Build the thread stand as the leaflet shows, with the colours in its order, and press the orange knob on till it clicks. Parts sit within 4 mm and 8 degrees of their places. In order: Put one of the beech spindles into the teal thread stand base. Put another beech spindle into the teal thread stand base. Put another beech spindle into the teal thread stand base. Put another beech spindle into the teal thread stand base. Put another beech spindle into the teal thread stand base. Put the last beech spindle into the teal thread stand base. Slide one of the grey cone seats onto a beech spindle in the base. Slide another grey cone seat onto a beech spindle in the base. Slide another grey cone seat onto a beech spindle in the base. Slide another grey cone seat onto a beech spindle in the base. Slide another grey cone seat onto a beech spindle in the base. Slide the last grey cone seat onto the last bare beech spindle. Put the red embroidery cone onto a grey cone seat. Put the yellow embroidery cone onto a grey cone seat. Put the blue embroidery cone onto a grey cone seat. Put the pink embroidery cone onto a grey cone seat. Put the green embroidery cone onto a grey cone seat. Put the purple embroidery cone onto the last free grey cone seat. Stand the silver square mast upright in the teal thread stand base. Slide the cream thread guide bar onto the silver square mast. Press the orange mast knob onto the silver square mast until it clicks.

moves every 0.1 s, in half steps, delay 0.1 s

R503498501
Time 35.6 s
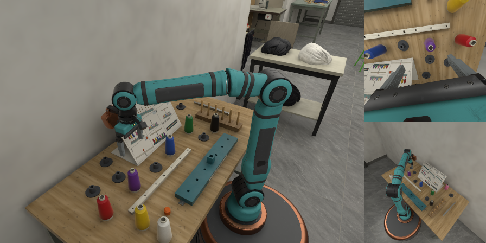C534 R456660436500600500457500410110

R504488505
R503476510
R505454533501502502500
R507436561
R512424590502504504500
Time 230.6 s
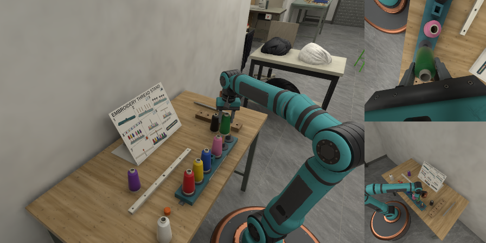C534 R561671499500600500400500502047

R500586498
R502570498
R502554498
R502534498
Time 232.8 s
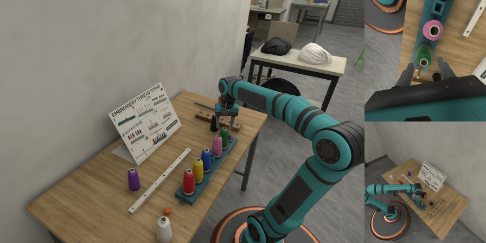C534 R560678498500600500400500502059

R406480439
R394490429500498500503
R388500425
R386506425500500502503
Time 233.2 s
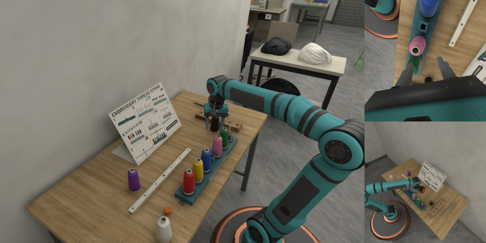C534 R546674490501600501400501502060

R387508424
R387510426
R386510425
R384510425498500502504
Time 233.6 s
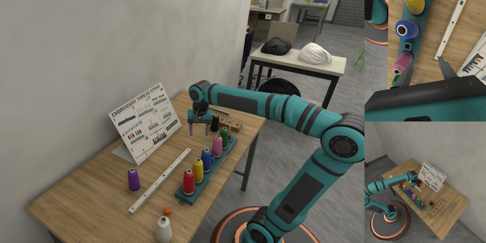C534 R524676476501600501400501502063

R386508425
R386508425
R386508425
R384508425
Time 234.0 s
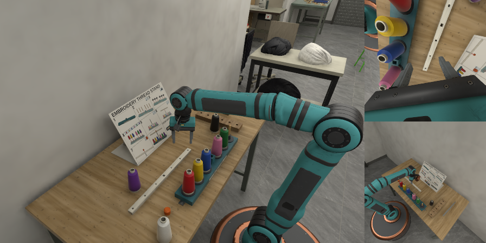C534 R505678463501600501400501502067

R384506425
R386508425
R386506425
R386506425
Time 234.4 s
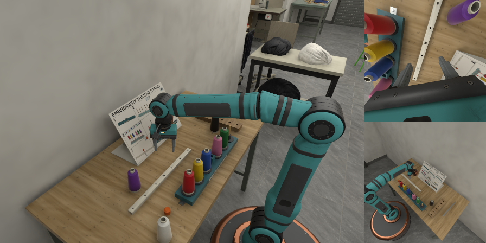C534 R485679450500600501400500502067

R386504425
R388504427
R398506432
R411512442
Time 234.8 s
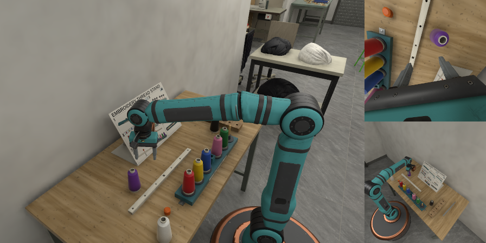C534 R468680439500600501400500502067

R433518456
R453522469
R476518485
R492514492
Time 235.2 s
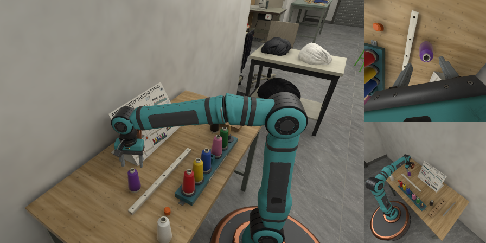C534 R455683430500600501400500502067

hold
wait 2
R502498502
hold
hold
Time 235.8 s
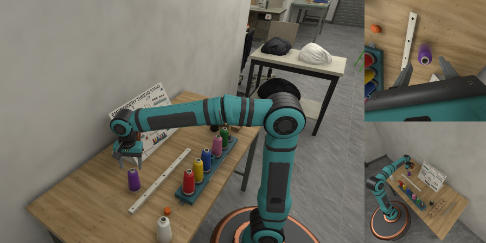C534 R453685429500600500400500502067

hold
hold
R502498502
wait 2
R502508500
R504522500
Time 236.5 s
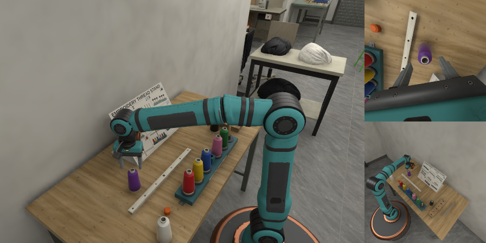C534 R453685430500600500400500502067

R504546502
R504560502
R502566502
R502560500
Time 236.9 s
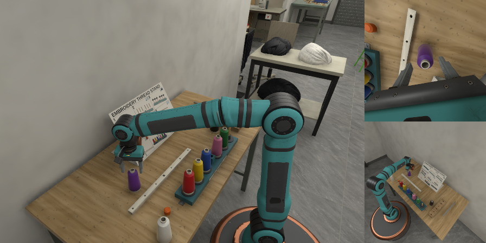C534 R454693430500600500400500502067

R502544500
R502530500
hold
hold
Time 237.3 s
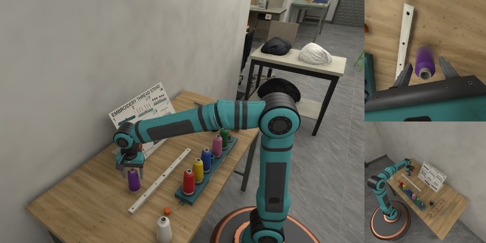C534 R454701430500600500400500502067

hold
R502498500500500500460
R502498500500500500460
R502498500500500500460
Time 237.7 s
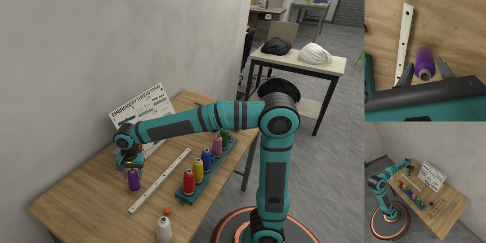C534 R454701430500600500400500502048

R502498500500500500490
R502498500500500500490
R502498500500500500490
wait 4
R504484502
R508470506
R527452521
R549442539
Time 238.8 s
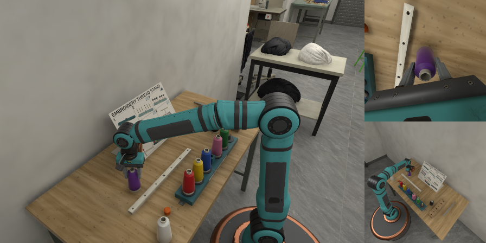C534 R454700430500600500400500502047

R573440560
R590442574
R600450584
R604454586
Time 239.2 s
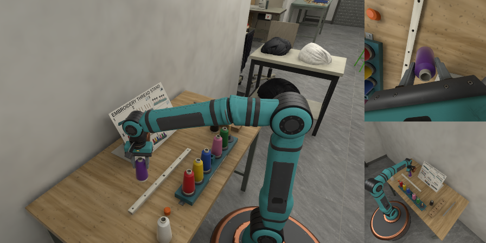C534 R464690439500600500400500502047

R604456588
R604456586
R604456586
R604456586
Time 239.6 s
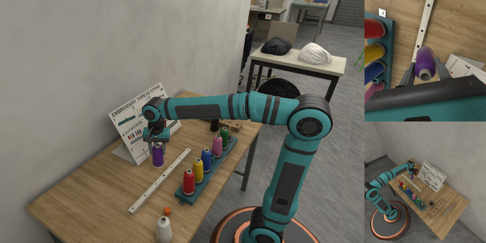C534 R479684452500600500400500502047

R606456588
R606458586
R606458586
R606460584
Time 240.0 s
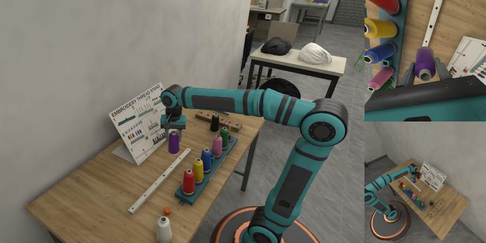C534 R499676468500600500400500502047

R608460583
R610462583
R612462581
R612464579
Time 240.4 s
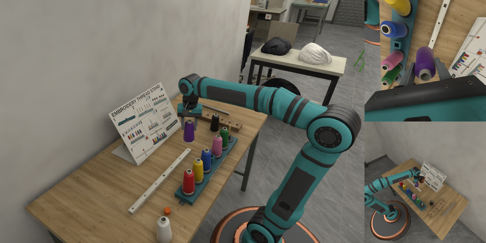C534 R517669483499600500400499502047

R614466577
R616468577
R620472575
R622476571
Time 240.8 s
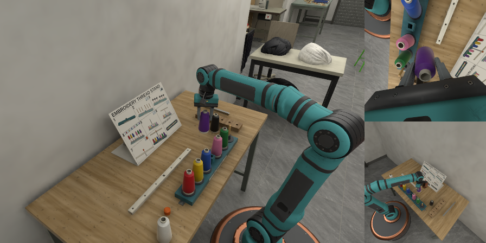C534 R536664496499600500400499502047

R624482567
R622488565
R612502561
R597514554
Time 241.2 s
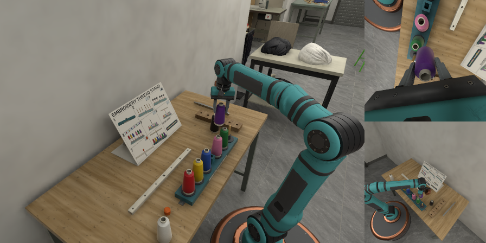C534 R557661508499600500400499502047

R571528538
R547534523
R522530509
R508520502
